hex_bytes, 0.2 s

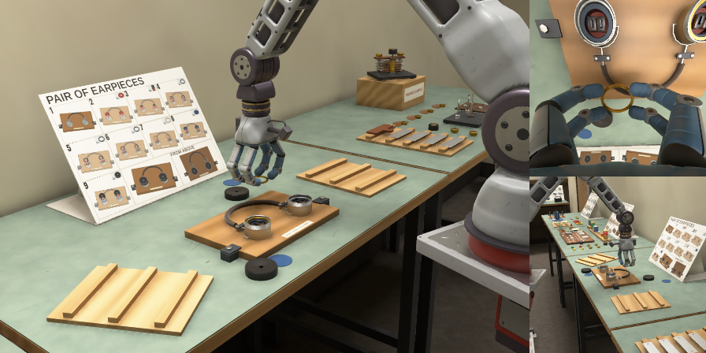R -25 443 1202, -1 100 1, -63 0 -77, 31, tips 18 -25 130, 18 23 130, -18 23 131, -18 -24 131. Camera 1336, -1 34 94, 100 2 0

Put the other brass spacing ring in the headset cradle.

9C775079980B7FF7E3DE7800800800800800800800800800800800800
